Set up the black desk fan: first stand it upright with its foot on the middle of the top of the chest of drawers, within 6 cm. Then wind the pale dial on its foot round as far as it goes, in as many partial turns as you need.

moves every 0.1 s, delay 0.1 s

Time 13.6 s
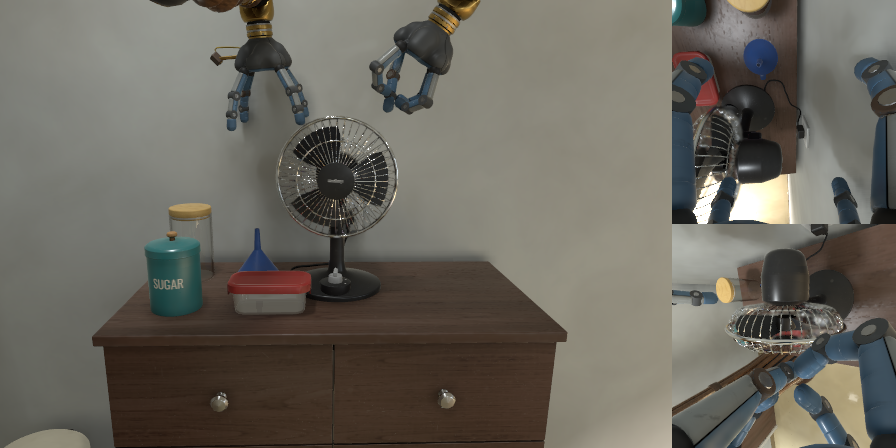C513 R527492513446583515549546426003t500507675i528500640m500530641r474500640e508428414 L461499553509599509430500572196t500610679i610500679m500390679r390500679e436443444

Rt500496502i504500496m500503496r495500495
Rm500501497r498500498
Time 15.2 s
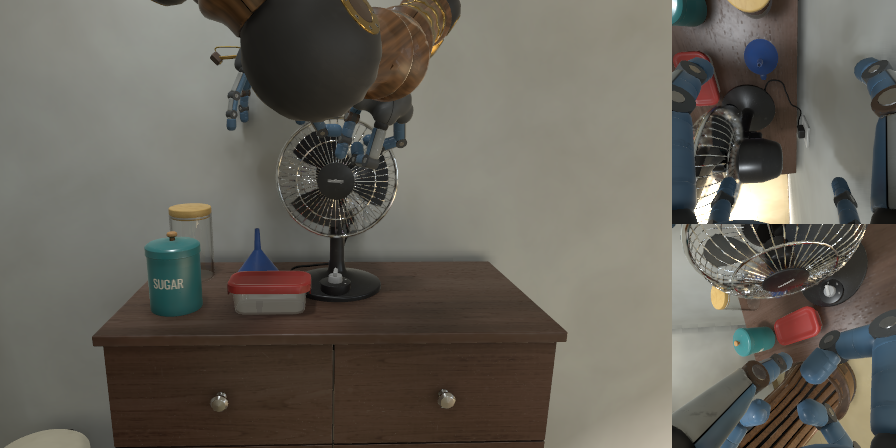C513 R503515474456576547517559421014t500500679i534500632m500534632r466500632e493482350 L461499553509599509430500572196t500610679i610500679m500390679r390500679e436443444

R492549505504512501500e458526495
R496549513504511501500e468518503
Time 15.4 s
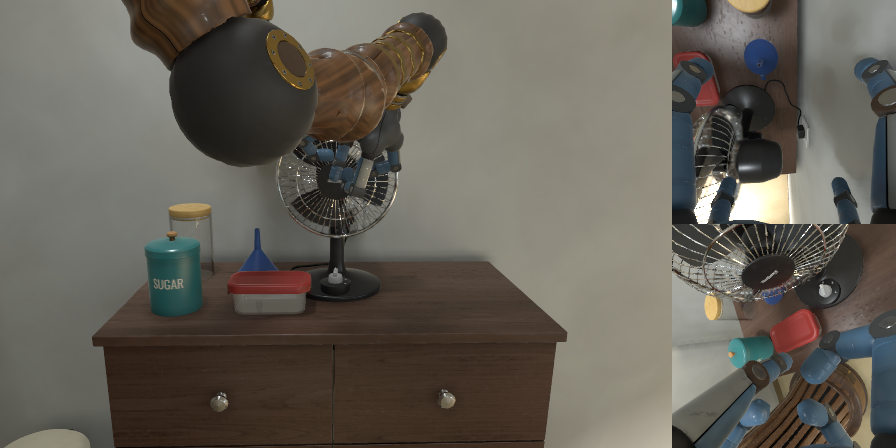C513 R500526474460574554509562422014t500500679i534500632m500534632r466500632e481491346 L461499553509599509430500572196t500610679i610500679m500390679r390500679e436443445

R500547519504510500500e478511508
R503546522503510499500e487506511
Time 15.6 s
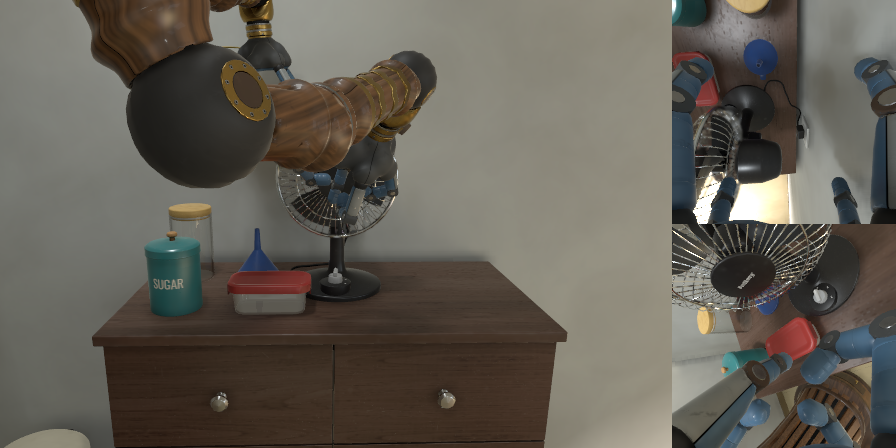C513 R500537478464571560502565424014t500500679i534500632m500534632r466500632e473495346 L461499553509599509430500572196t500610679i610500679m500390679r390500679e436443445

R504544523503510499500e492503513
R504543523504509499500e495502515
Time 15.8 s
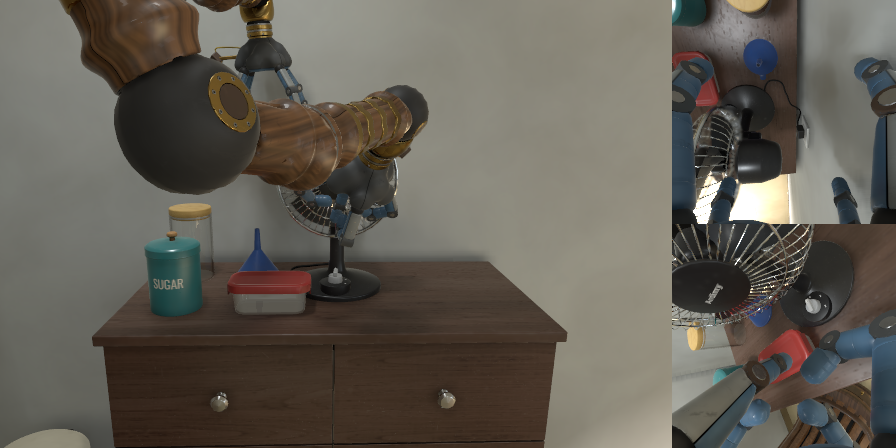C513 R501547483468570564496566425014t500500679i534500632m500534632r466500632e470497348 L461499553509599509430500572196t500610679i610500679m500390679r390500679e436443445

R503542523504509500500e498501516
R502539522503509500500e500500517
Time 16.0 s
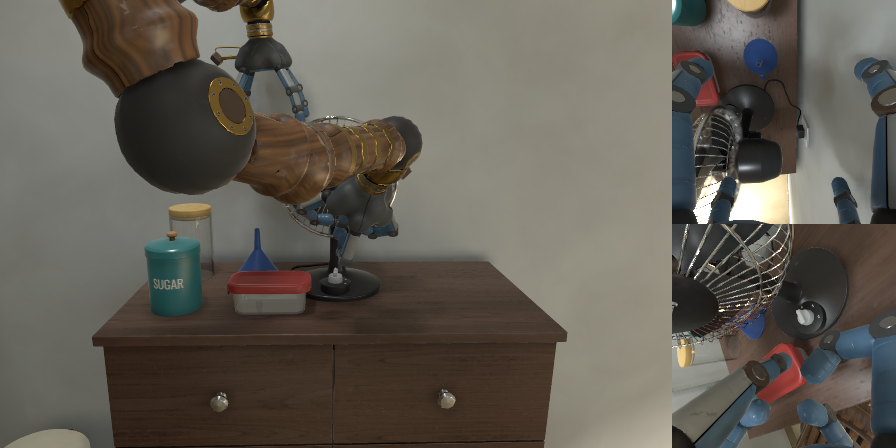C513 R503557489471568568491568428014t500500679i534500632m500534632r466500632e468497351 L461499553509599509430500572196t500610679i610500679m500390679r390500679e436443444

R502530517502508499500e501498515
R502520511502506498500
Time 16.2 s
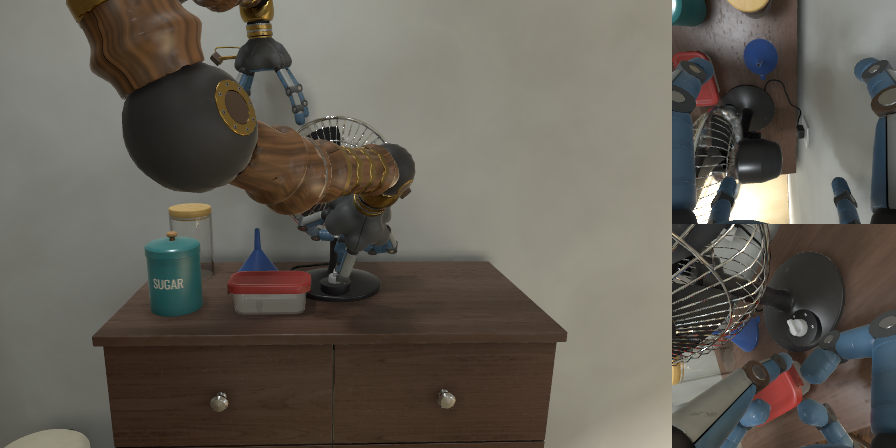C513 R503566493475566570486570429014t500500679i534500632m500534632r466500632e468498355 L461499553509599509430500572196t500610679i610500679m500390679r390500679e436443444

R501509506
hold
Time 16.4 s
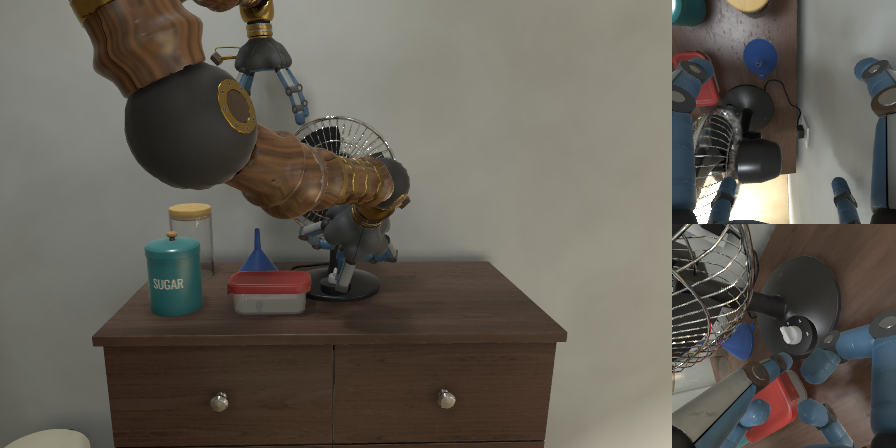C513 R504570495478566572485571431014t500500679i534500632m500534632r466500632e468497357 L461499553509599509430500572196t500610679i610500679m500390679r390500679e436443444

hold
hold
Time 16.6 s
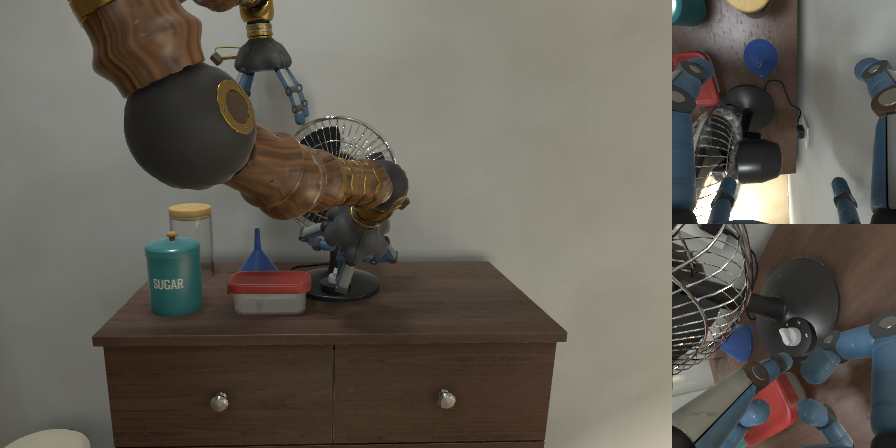C513 R504570496479566572485571431014t500500679i534500632m500534632r466500632e467497357 L461499553509599509430500572196t500610679i610500679m500390679r390500679e436443444

R499498500500500500500
hold
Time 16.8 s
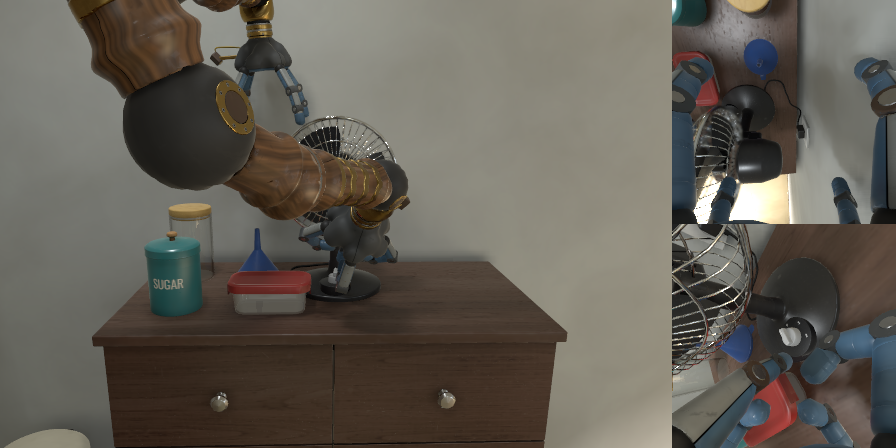C513 R504570496479566572485571431014t500500679i534500632m500534632r466500632e467497357 L461499553509599509430500572196t500610679i610500679m500390679r390500679e436443444

R500502503e507503505
R502508508e513499511
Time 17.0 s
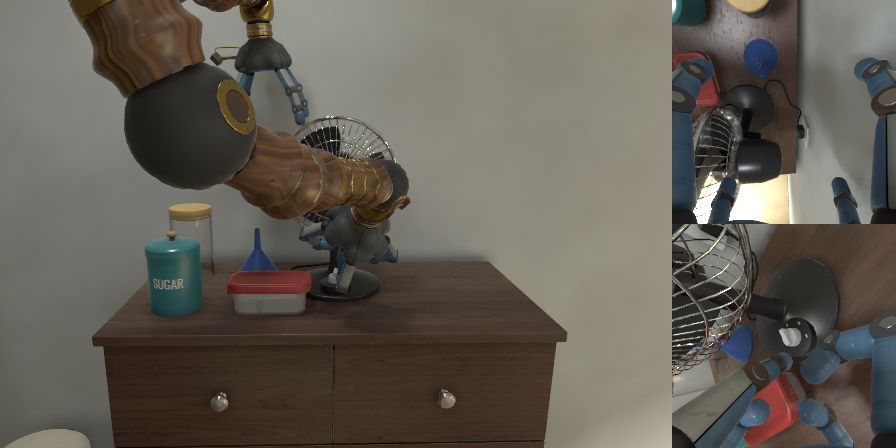C513 R505570496479566572485571431014t500500679i534500632m500534632r466500632e468497357 L461499553509599509430500572196t500610679i610500679m500390679r390500679e436443444

R504512513
R506513514
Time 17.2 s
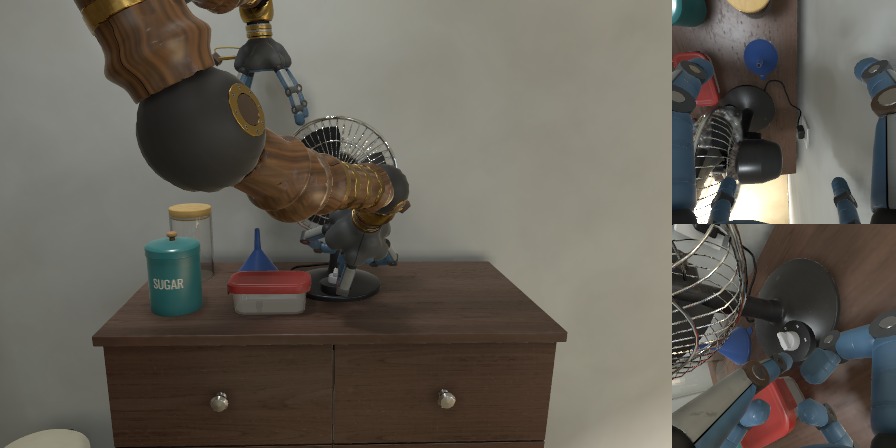C513 R505572498479566572485571431014t500500679i534500632m500534632r466500632e469498359 L461499553509599509430500572196t500610679i610500679m500390679r390500679e436444444

R503514512
R500510510
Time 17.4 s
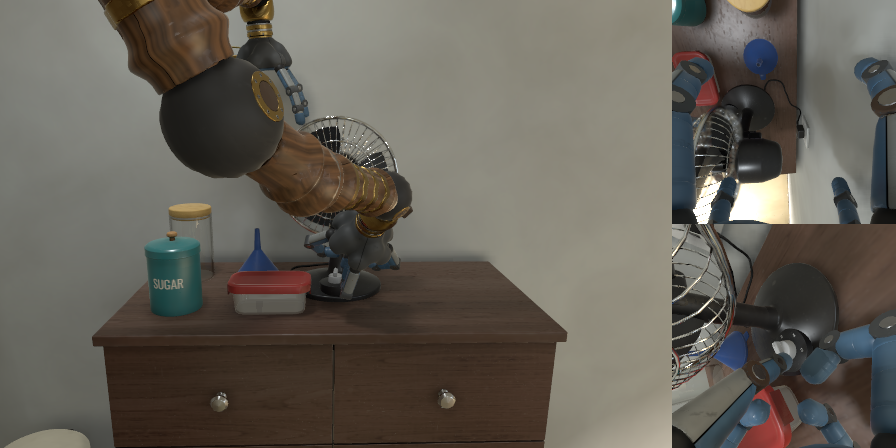C513 R507576502478566572484571431014t500500679i534500632m500534632r466500632e473496363 L461499553509599509430500572196t500610679i610500679m500390679r390500679e436443444

R498507508
R496507507
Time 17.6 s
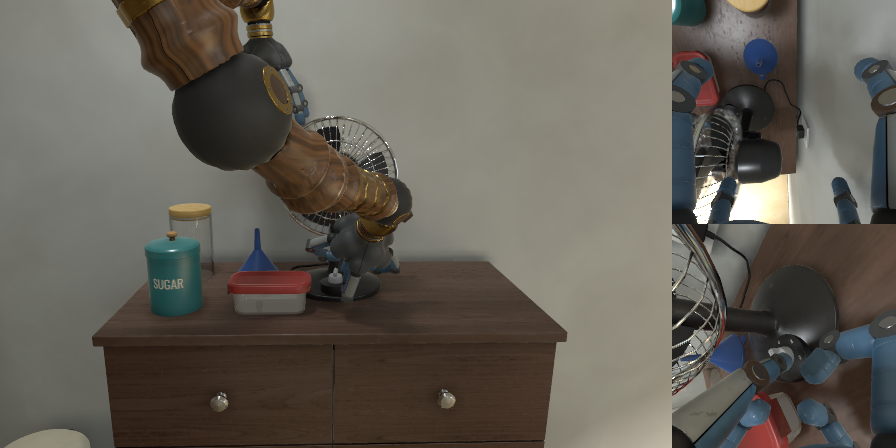C513 R507578504478566572484571431014t500500679i534500632m500534632r466500632e475494367 L461499553509599509430500572196t500610679i610500679m500390679r390500679e436443444

R494506504
R494502499
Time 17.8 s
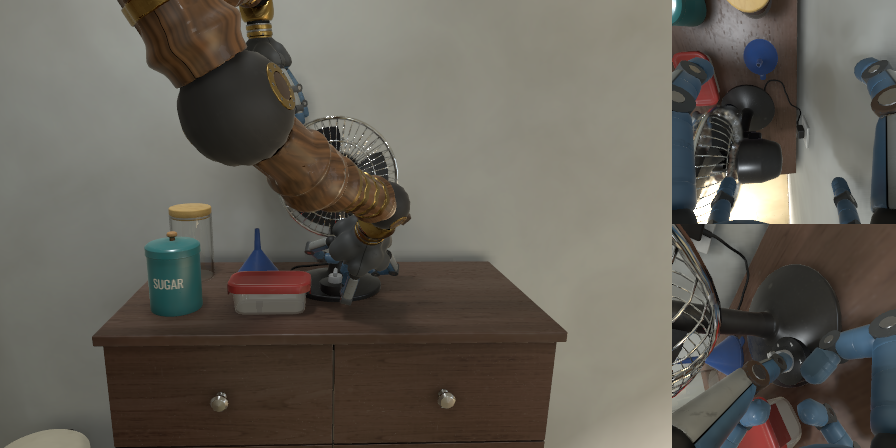C513 R506580506478566572485571431014t500500679i534500632m500534632r466500632e475493369 L461499553509599509430500572196t500610679i610500679m500390679r390500679e436443444

R493499495
R492499494
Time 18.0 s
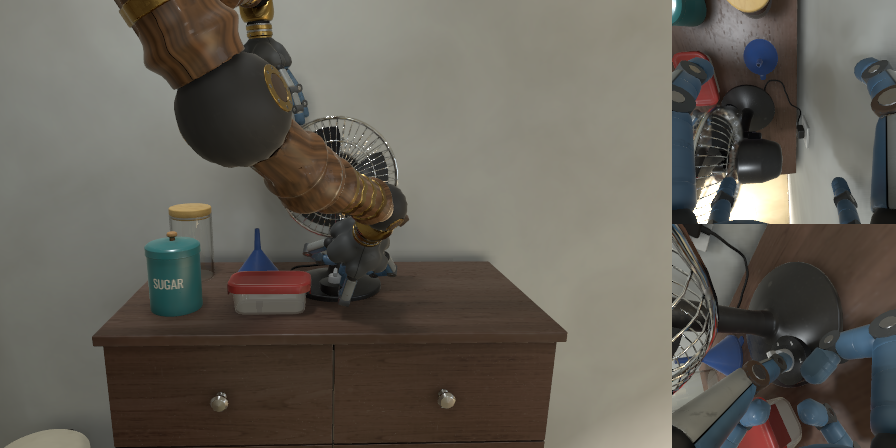C513 R505581505479566572485571431014t500500679i534500632m500534632r466500632e474494369 L461499553509599509430500572196t500610679i610500679m500390679r390500679e436443444

R492499495
R492499496
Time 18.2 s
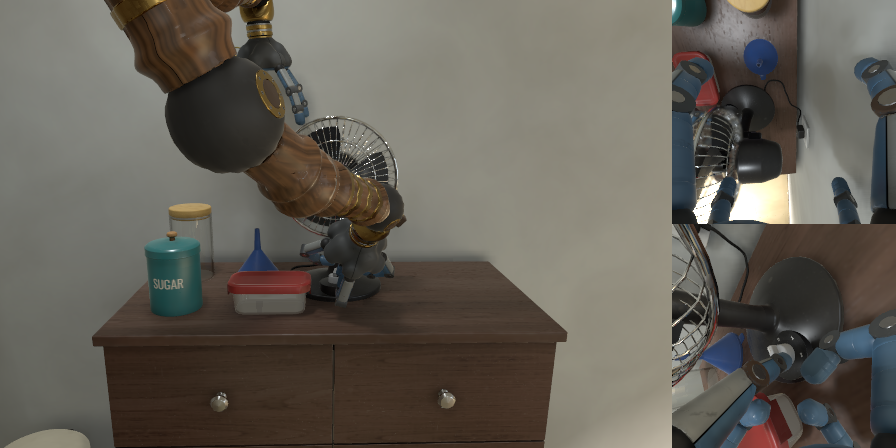C513 R504581504479566572484571431014t500500679i534500632m500534632r466500632e473495367 L461499553509599509430500572196t500610679i610500679m500390679r390500679e436443444

R490499498
R490499500
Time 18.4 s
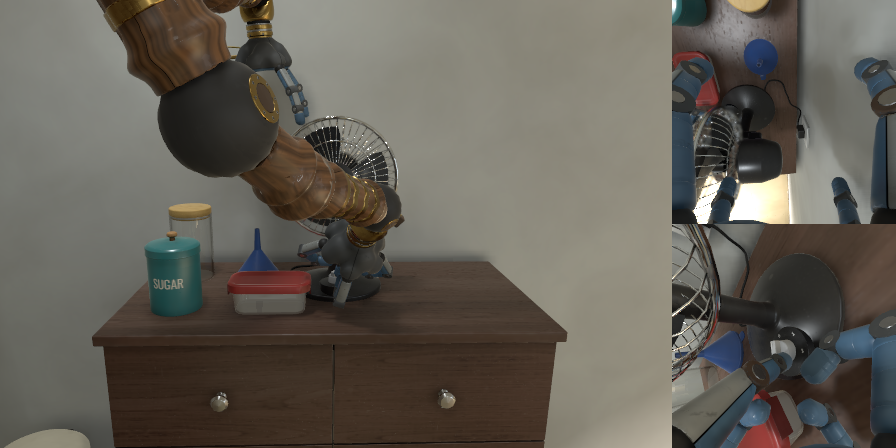C513 R503581503479566572484571431014t500500679i534500632m500534632r466500632e472496366 L461499553509599509430500572196t500610679i610500679m500390679r390500679e436443444

R491499501
R491499502
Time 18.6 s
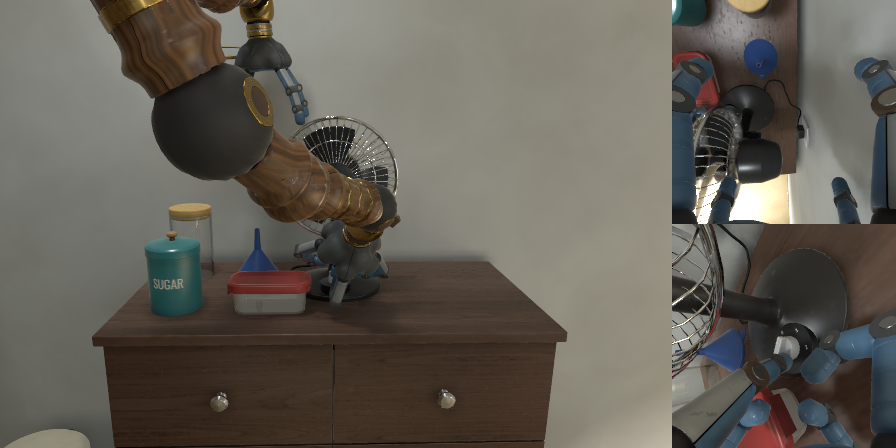C513 R501581503479566572485571431014t500500679i534500632m500534632r466500632e470496366 L461499553509599509430500572196t500610679i610500679m500390679r390500679e436443444

R492499503
R493499505
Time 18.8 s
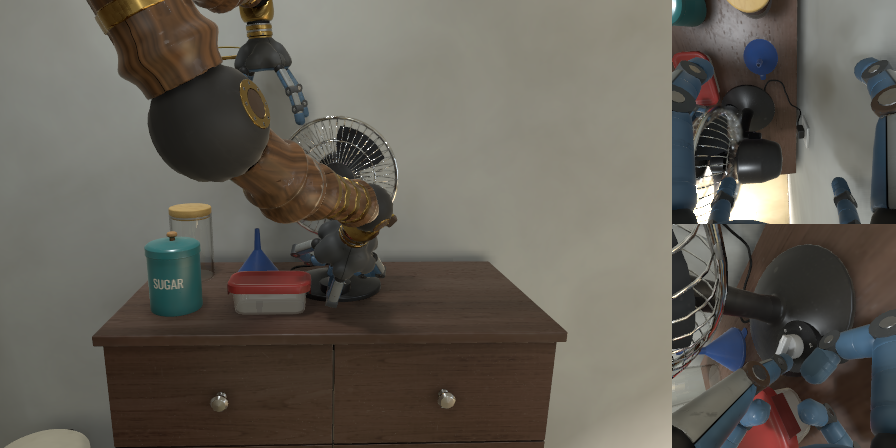C513 R499581504479566572484571431013t500501678i534500632m500534632r466500632e469497366 L461499553509599509430500572196t500610679i610500679m500390679r390500679e436443444

R494499506t500498501
R495499507e508495508
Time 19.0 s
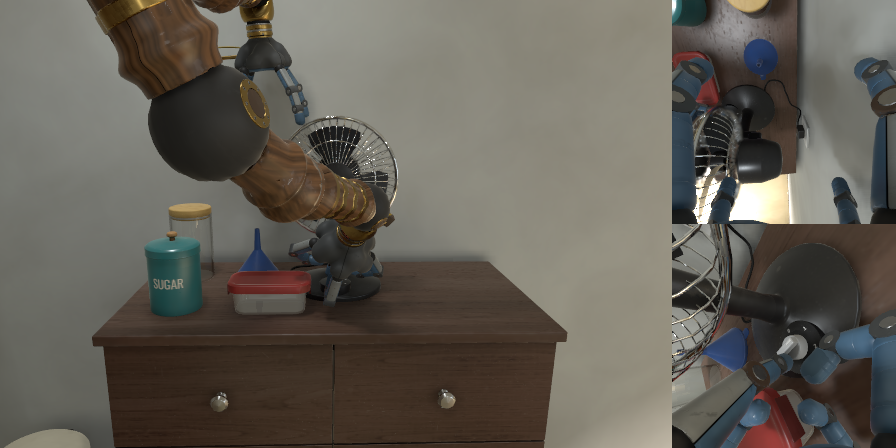C513 R498581505479566572485571431013t500501678i534500632m500534632r466500632e469497366 L461499553509599509430500572196t500610679i610500679m500390679r390500679e436443444

R497498505e508495508
R499498502e505496506
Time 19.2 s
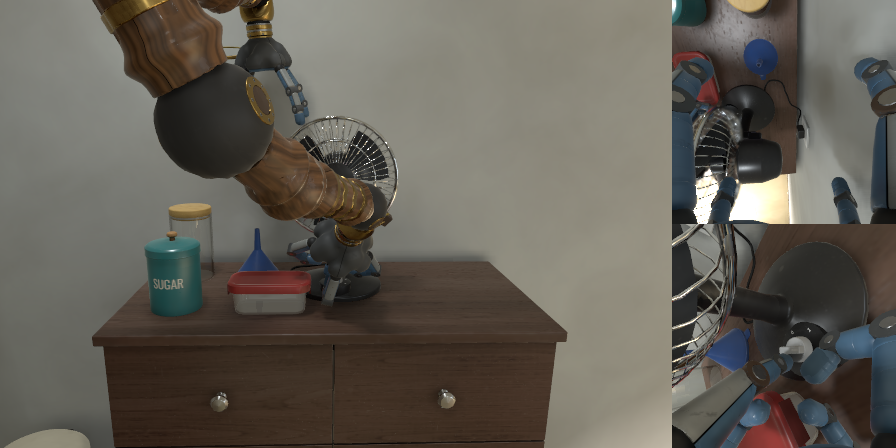C513 R497581507479566572485571431012t500502678i534500632m500534632r466500632e470496367 L461499553509599509430500572196t500610679i610500679m500390679r390500679e436443444

R499498501t500496502
hold
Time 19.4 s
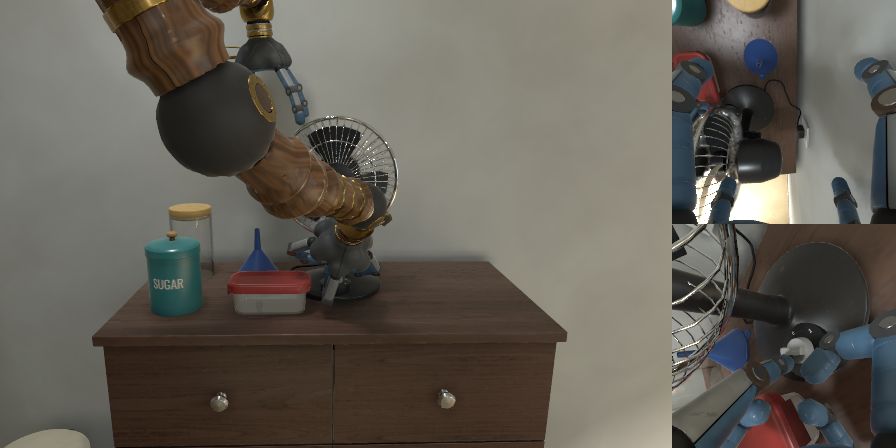C513 R497581507479566572485571431012t500502677i534500632m500534632r466500632e471496368 L461499553509599509430500572196t500610679i610500679m500390679r390500679e436443444

Rt500495503
hold
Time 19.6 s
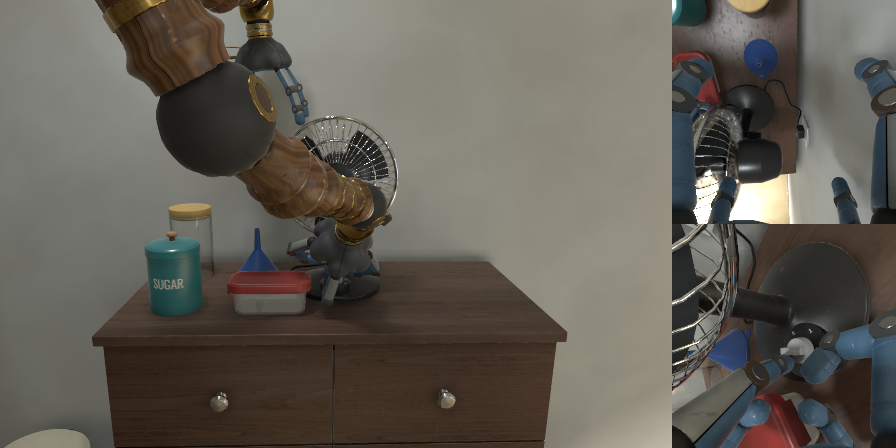C513 R497581507479566572485571431012t500502677i534500632m500534632r466500632e471496368 L461499553509599509430500572196t500610679i610500679m500390679r390500679e436443444

Rt500494504
hold
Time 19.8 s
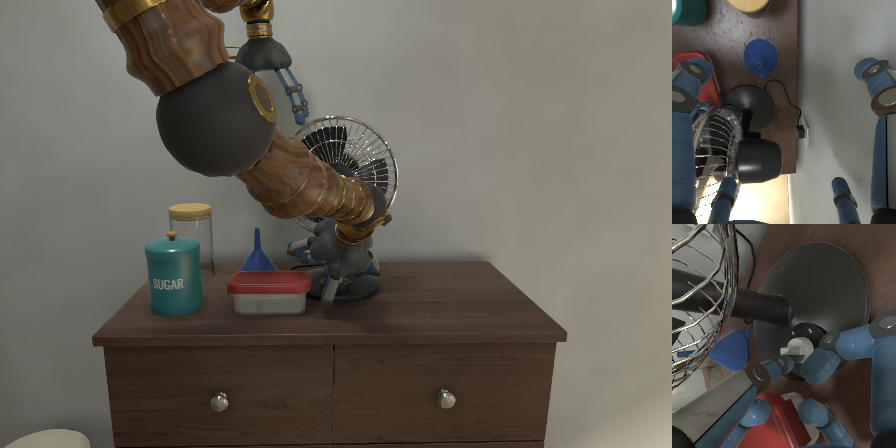C513 R497581507479566572485571431012t500502677i534500632m500534632r466500632e471496368 L461499553509599509430500572196t500610679i610500679m500390679r390500679e436443444

R499497499t500493504
R500495494t500491504
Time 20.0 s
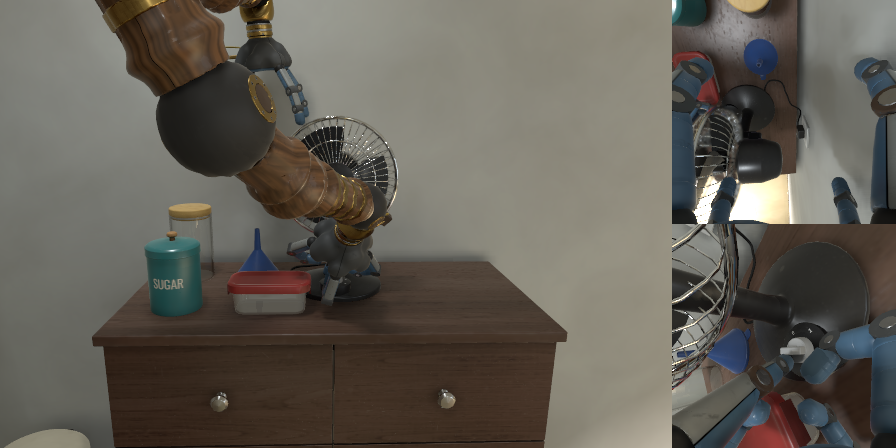C513 R497581507479566572485571431012t500502678i534500632m500534632r466500632e471496368 L461499553509599509430500572196t500610679i610500679m500390679r390500679e436443444

R502492490t500493503
R505490487
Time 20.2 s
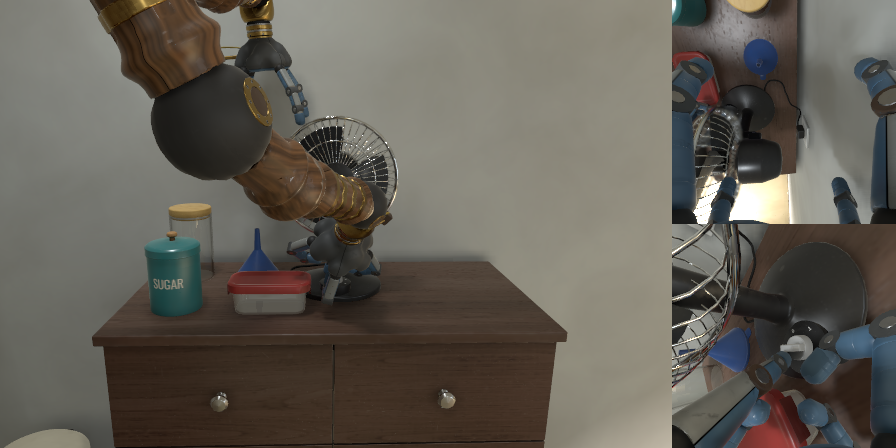C513 R498580505479566572485571431017t500497681i534500632m500534632r466500632e470497366 L461499553509599509430500572196t500610679i610500679m500390679r390500679e436443444

R509487483t500502499
R514482478t500505498
